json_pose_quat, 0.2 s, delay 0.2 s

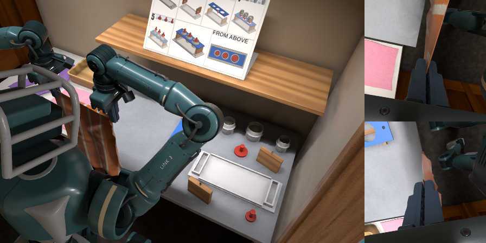R 262 -82 377, -1 0 -100, -100 8 1, 2. L 282 147 380, -1 0 -100, -100 9 1, 2. Base. Camera -224 -481 1012, 64 23 -73, 37 -93 3
{"right": {"position": [0.262, -0.082, 0.377], "rotation": [0.004, 0.680, -0.733, -0.003], "gripper": 0.002}, "left": {"position": [0.282, 0.147, 0.380], "rotation": [0.004, 0.676, -0.737, -0.002], "gripper": 0.002}, "base": [0.000, 0.000, 0.000]}

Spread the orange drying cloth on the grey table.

{"right": {"position": [0.312, -0.086, 0.319], "rotation": [0.002, 0.680, -0.734, 0.000], "gripper": 0.000}, "left": {"position": [0.331, 0.143, 0.318], "rotation": [0.001, 0.676, -0.737, -0.005], "gripper": 0.000}}
